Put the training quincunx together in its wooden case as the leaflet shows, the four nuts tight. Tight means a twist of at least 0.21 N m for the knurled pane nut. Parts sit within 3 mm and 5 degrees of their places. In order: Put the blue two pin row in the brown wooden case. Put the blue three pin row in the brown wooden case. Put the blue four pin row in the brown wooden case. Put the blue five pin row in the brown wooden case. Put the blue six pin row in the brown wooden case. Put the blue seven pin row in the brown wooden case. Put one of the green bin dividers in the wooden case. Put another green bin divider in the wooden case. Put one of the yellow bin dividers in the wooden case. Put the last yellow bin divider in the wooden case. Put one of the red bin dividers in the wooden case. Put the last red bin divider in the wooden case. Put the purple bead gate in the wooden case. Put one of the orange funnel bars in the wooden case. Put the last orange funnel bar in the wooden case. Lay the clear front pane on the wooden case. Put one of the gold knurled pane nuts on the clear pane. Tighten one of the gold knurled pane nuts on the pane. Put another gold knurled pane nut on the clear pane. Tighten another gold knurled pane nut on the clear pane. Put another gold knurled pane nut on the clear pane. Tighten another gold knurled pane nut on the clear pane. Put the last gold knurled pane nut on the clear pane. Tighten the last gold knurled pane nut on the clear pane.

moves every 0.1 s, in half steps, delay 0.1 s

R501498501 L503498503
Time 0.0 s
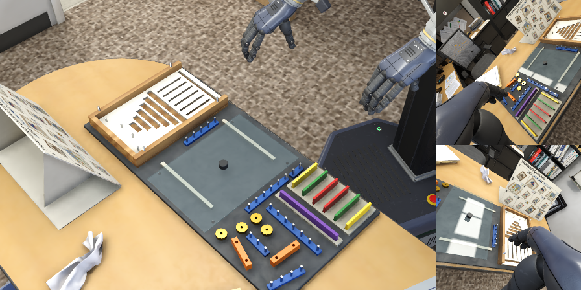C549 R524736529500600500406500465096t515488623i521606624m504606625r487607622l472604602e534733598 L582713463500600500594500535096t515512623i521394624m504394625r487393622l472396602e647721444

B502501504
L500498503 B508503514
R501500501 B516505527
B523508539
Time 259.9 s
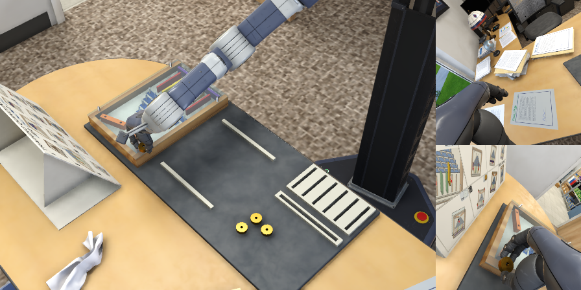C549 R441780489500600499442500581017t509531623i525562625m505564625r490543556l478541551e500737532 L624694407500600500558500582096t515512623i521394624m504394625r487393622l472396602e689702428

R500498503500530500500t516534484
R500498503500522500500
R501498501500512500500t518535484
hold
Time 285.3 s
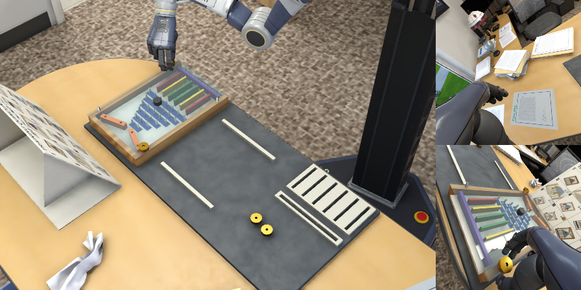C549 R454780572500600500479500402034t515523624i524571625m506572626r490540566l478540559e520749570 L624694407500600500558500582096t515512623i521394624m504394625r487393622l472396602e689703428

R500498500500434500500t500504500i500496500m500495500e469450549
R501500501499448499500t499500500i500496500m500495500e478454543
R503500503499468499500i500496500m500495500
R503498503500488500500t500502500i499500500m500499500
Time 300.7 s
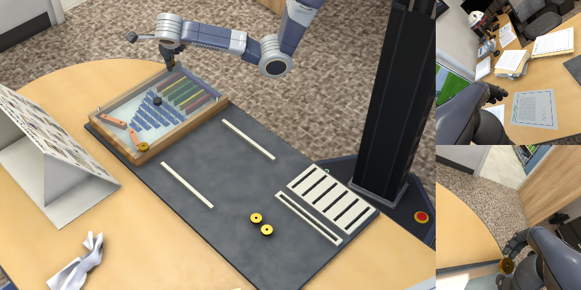C549 R453780571500600500491500600034t515522624i524571625m506571625r490540566l479540559e530758549 L624694407500600500558500582096t515512623i521394624m504394625r487393622l472396602e689702428

R503500503500398500500
R503500503500396500500
R501500501500396500500t500504501i500497501m500495500
R501498501499396501500t500504501e522502509
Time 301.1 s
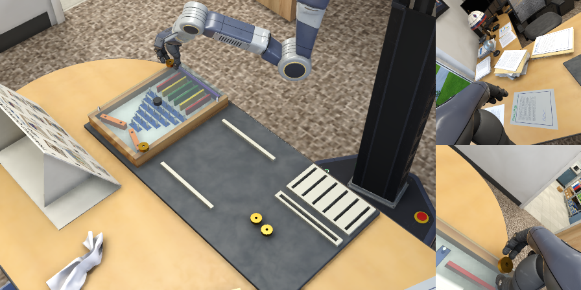C549 R454780571501600500432501573034t515522624i524571625m506571625r490540566l478539560e544762549 L624694407500600500558500582096t515512623i521394624m504394625r487393622l472396602e689702428

R500498503499406501500t500505500i500496500m500494500
R500498503499430501500t500507500i500494500m500494500
R500500503499456501500i500494500m500495500
R500500503499480501500t500501500i500495500m500499500
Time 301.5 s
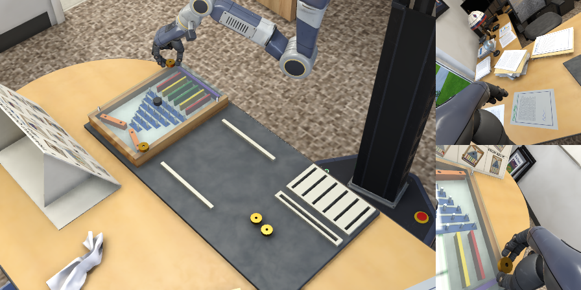C549 R454780571501600500400501504024t515527625i524566626m506565626r490540566l478539560e545762551 L624694407500600500558500582096t515512623i521394624m504394625r487393622l472396602e689702428

R501500501t500505498i500498499m500498499
Rt500512496i499495498m500495497r500501498l500500499
Rt501519495i499493498m500492497r500500497l501500497
Ri499492498r500500497
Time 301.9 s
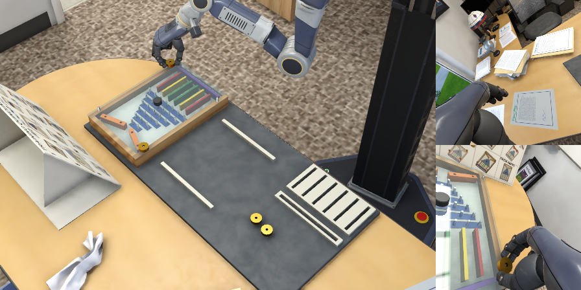C549 R454780572500600500400500495021t516528625i524564625m506564625r490540566l478539560e545762552 L624694407500600500558500582096t515512623i521394624m504394625r487393622l472396602e689703428

Rt500515496i499493498m500493498r500500497l501501497
R500500500500502500500t501519494i498491497m500491496r500500497l501501497
R500500500500506500500t502527490i498487495m499487494r500500497
R500500500500508500500r500500497l500500498
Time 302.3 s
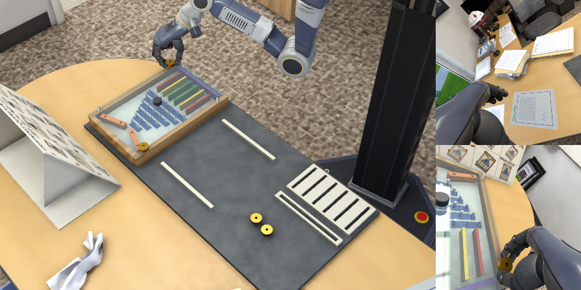C549 R454780572500600500400500496019t516529625i524564626m506563626r490540562l479540556e545762552 L624694407500600500558500582096t515512623i521394624m504394625r487393622l472396602e689702428

R500498500500512500500i498487496r500501497l500500498
R500498500500522500500l500500498
R500500500500544500500
R500500500500560500500t506531488i497486496m500485494r500501498l500501498
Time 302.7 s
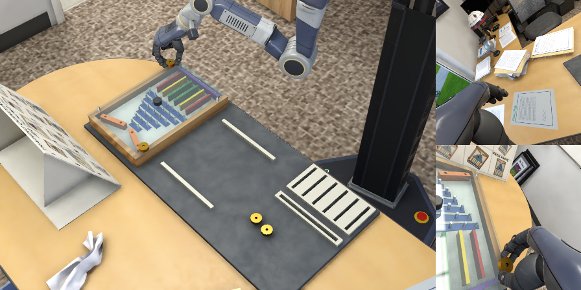C549 R454780571500600500400500507018t513530625i524563625m505563625r490541558l479540553e546762551 L624694407500600500558500582096t515512623i521394624m504394625r487393622l472396602e689702428

R500498500500562500500t509534486i497485495m500483493l500501499
R499500501500560500500t512537483i497484494m500481491l500501499
R500500503500554500500t516537483m499480490r499501499l500501499
R500498503500548500500t519537483m498479490
